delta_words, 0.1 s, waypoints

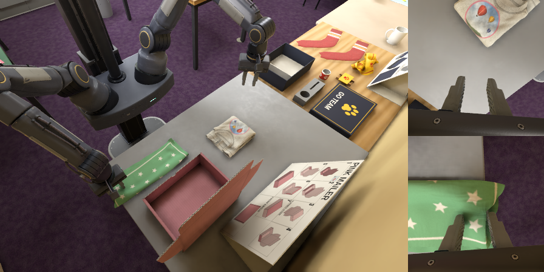R -321 814 285, 1 100 0, -73 0 -69, 34. L 197 620 678, 0 100 0, -99 0 12, 31. Base. Camera 832, 1 83 55, 100 -2 0

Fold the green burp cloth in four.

R right 0 tipaway 0 close 10 L up 1 tipaway 0 B500501500
